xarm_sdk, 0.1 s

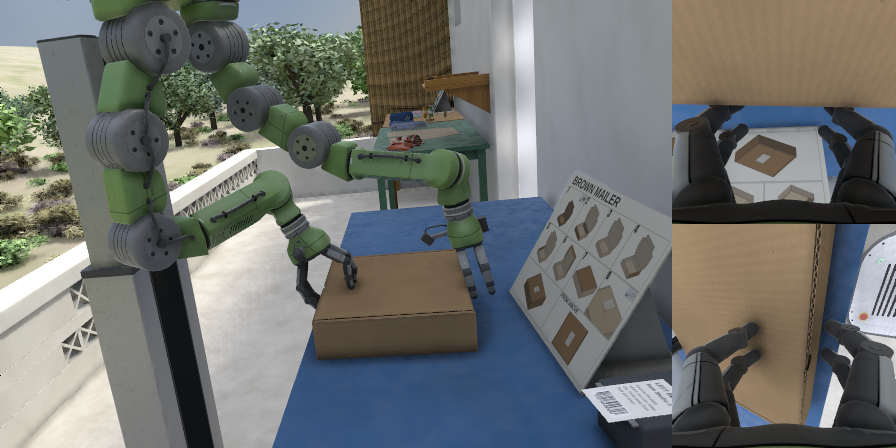R 320 -6 78, 44 0 -90, -90 0 -44, 72, tips 18 -35 146, 18 53 147, -18 53 146, -18 -38 146. L 625 12 67, 21 0 -98, 0 100 0, 87, tips 18 52 147, 18 -52 146, -18 -52 146, -18 52 147. Base. Camera 500 -1163 544, -14 95 -26, 99 11 -12
right.set_servo_cartesian([320.2, -5.6, 77.8, -154.0, -0.1, -89.9])
right.set_gripper_position(486)
right.move_thumb(18.5, -35.2, 145.9)
right.move_index(18.4, 52.8, 146.5)
right.move_middle(-18.4, 53.3, 146.1)
right.move_ring(-18.4, -37.6, 146.5)
left.set_servo_cartesian([625.1, 11.6, 67.1, 179.8, 11.9, 179.9])
left.set_gripper_position(589)
left.move_thumb(18.0, 51.9, 146.6)
left.move_index(18.4, -51.5, 146.3)
left.move_middle(-18.4, -52.2, 146.4)
left.move_ring(-18.4, 51.9, 146.8)
base.move(0.0, 0.0, 0.0)

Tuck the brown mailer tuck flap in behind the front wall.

right.set_servo_cartesian([320.9, -5.9, 74.5, -154.3, -0.2, -89.9])
right.set_gripper_position(482)
right.move_thumb(18.2, -34.8, 145.3)
right.move_index(18.4, 53.0, 146.5)
right.move_middle(-18.4, 52.9, 146.1)
right.move_ring(-18.4, -34.4, 146.5)
left.set_servo_cartesian([625.3, 11.7, 66.8, 179.8, 11.9, 179.8])
left.set_gripper_position(591)
left.move_thumb(18.2, 52.7, 146.5)
left.move_index(18.4, -51.3, 146.0)
left.move_middle(-18.4, -52.5, 146.1)
left.move_ring(-18.4, 52.2, 146.8)
base.move(0.1, 0.2, 0.0)
